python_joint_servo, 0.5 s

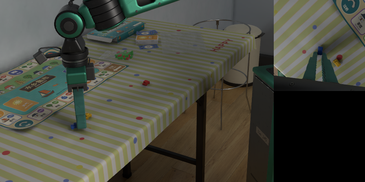R joints -96 65 7 43 22 70 -9, 178 761 22, 0 1 -100, 100 -6 0, 14. Camera -877 813 611, 88 -17 -44, -21 -98 -4
arm.servo_j([-1.667, 1.138, 0.122, 0.748, 0.386, 1.230, -0.157])
arm.gripper.move(0.014)

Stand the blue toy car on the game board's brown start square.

arm.servo_j([-1.668, 1.095, 0.101, 0.739, 0.380, 1.285, -0.161])
arm.gripper.move(0.001)
